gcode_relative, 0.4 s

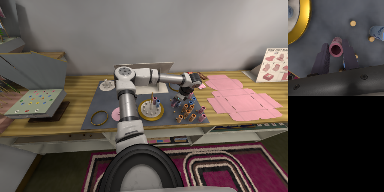R 674 -246 71, 17 20 -97, 77 -63 0, 24. Base. Head -3 48. Camera 248 -4 615, 67 -4 -74, -5 -100 0

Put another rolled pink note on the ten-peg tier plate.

G91 G1 X-1.0 Y1.0 Z18.0 A0.0 B0.0 C0.0 S20.6
